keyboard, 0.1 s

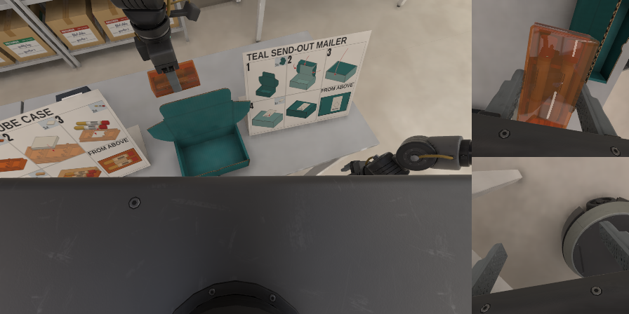R 425 740 163, 0 100 0, 1 0 -100, 110. L -158 400 367, 0 100 1, 33 1 -95, 58. Base. Camera 1489, 0 94 35, 100 0 0

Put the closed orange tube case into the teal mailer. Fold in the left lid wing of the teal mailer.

L> d10 s19 x10
